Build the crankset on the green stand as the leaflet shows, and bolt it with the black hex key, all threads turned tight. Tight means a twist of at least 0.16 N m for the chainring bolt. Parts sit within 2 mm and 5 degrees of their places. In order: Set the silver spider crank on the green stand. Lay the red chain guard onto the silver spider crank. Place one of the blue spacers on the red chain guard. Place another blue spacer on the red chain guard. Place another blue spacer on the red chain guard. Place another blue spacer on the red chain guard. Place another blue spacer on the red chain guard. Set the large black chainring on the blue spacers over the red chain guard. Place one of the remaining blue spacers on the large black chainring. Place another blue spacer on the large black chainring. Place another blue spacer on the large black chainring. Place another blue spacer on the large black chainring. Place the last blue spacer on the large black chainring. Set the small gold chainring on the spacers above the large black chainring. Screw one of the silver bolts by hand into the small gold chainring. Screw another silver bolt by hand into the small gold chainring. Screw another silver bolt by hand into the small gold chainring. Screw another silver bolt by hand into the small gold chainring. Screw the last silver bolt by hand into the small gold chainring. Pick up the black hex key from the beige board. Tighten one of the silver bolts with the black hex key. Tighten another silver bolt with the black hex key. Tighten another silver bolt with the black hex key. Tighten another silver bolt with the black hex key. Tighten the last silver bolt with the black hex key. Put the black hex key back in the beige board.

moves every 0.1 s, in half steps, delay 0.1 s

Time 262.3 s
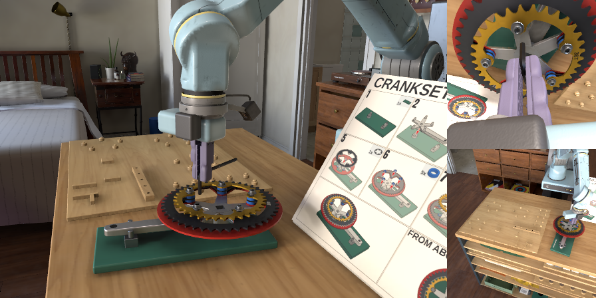C517 R488552383500600499412500548004e544462429

R493500493500404500500
R493504497500404500500
R494504499498408501500
R496502500498420501500
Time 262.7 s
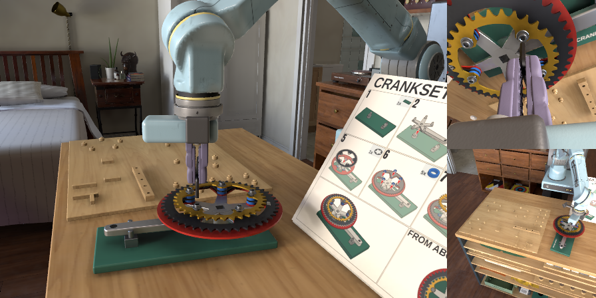C517 R487552382500600499404500471004e539464433

R498500501500438500500
R500500500500468500500
R500502500500490500500
hold
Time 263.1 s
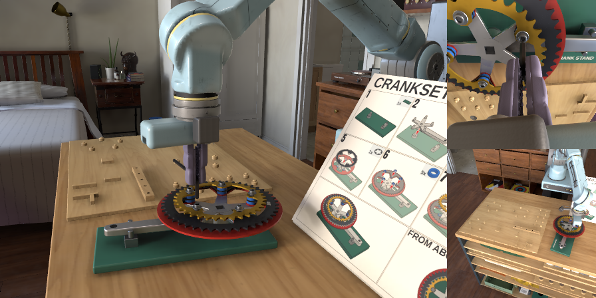C517 R487553382500600499412500452004e537465435

hold
R500502500500516500500
R502504499500532500500
R502506499500538500500
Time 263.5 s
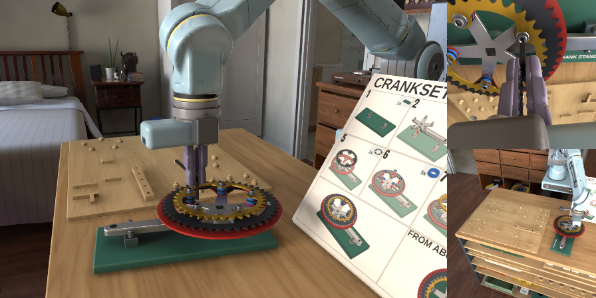C517 R487553382500600499407500463004e537465434

R503506501500540500500
R503506501500540500500
R503506501500536500500
R500504500500522500500e508500486
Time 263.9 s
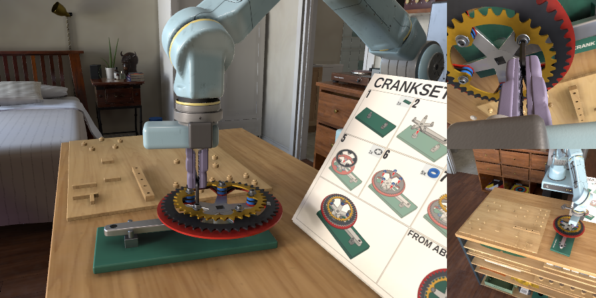C517 R487555382500600499400500490004e539464432

R498502501
R502504499
R500510500
R500506500500506500500
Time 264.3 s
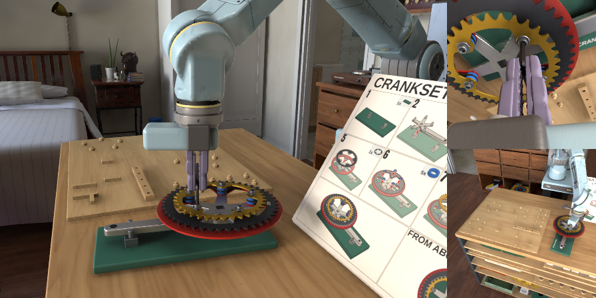C517 R487556382500600499400500494004e540465431

R500502500502514499500
R502500499502532499500
R503500498500550500500
R503500498500570500500
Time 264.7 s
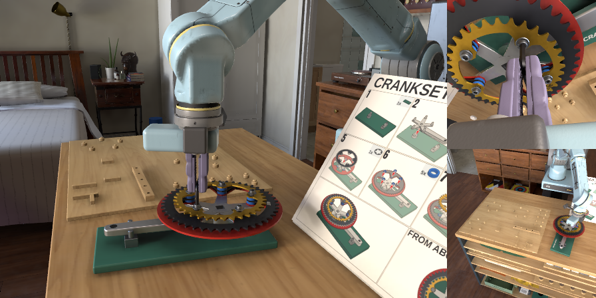C517 R487556382500600499401500517004e541465429

R503500498500584500500
R502500496502592499500
R502500496502594499500
R501500494502594499500
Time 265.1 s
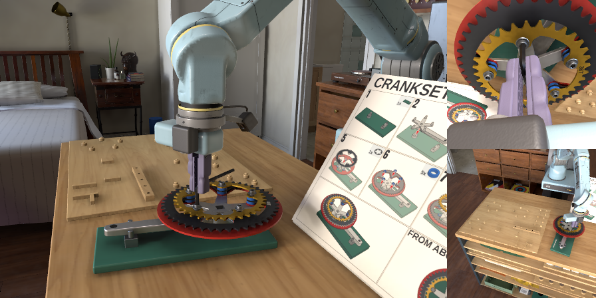C517 R488556381500600500433500574004e545465424

R501500494500592500500
R500500496500592500500
R500500496500592500500
R498500497500594500500
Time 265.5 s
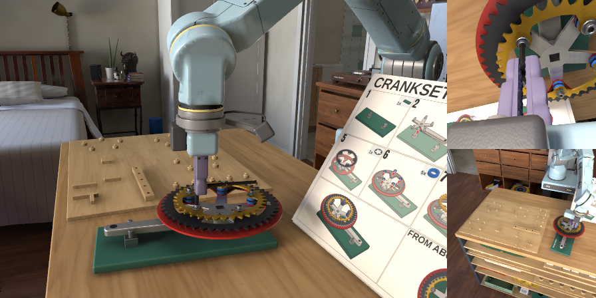C517 R488556380499600501496499600004e549467418

R498500497500592500500
R498500497500594500500
R496500498500592500500
R496500498500592500500
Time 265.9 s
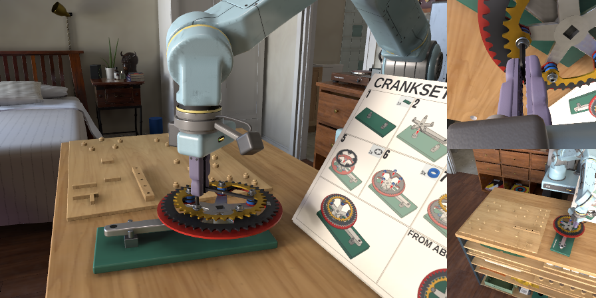C517 R487556379500600501568499573004e553470413

R494500499500592500500
R496500500500592500500
R496500500500594500500
R496500500500592500500
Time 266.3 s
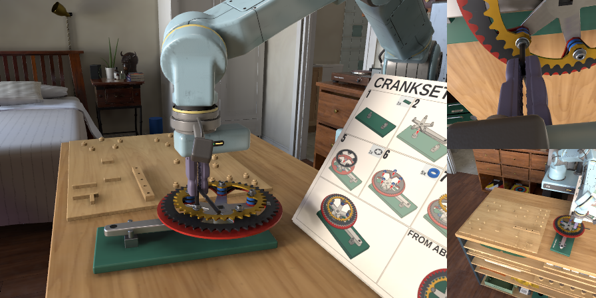C517 R486556379501600501598499520004e555474409

R497500502500592500500
R497500502500594500500
R498500504500588500500
R498500504500578500500
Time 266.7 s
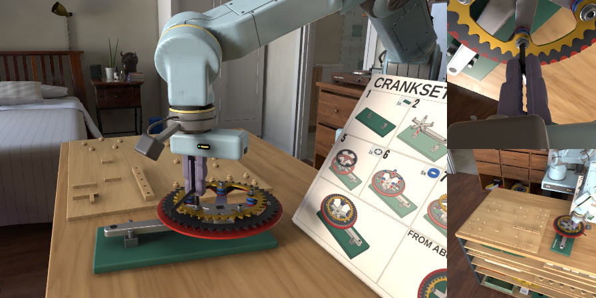C517 R485556379502600501588499453004e557478405

R498498504499560503500
R498492501
R500484500500498500500
R501482497500468500500
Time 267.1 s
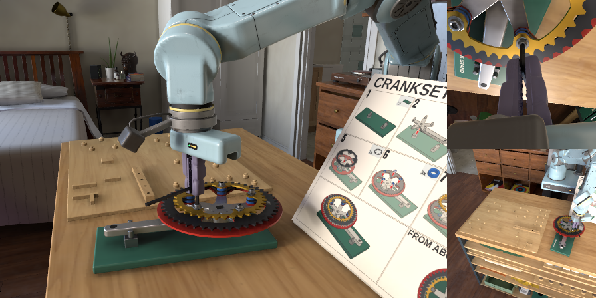C517 R485554380501600500575499433004e559478404

R501486497500448500500
R502494496500426500500
R503498498500410500500
R504500500500404500500
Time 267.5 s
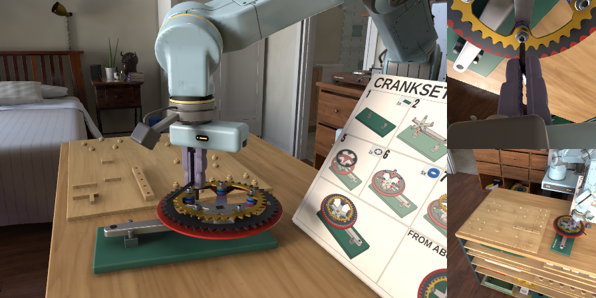C517 R486553379501600501598499479004e557474407

R504500500502400499500e491486515
R503500498502398499500
R506500499500400500500
R506500501500402500500
